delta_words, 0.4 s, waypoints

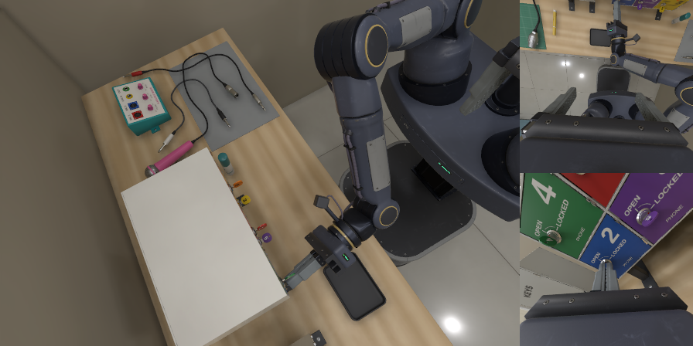R -8 643 44, -78 12 -61, -30 79 54, 1. L 229 294 147, 0 100 0, -48 0 88, 110. Camera 1563, -11 91 40, 99 11 0

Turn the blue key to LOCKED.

R right 0 tipnear 32 tipright 18 close 1 L right 0 tipaway 0
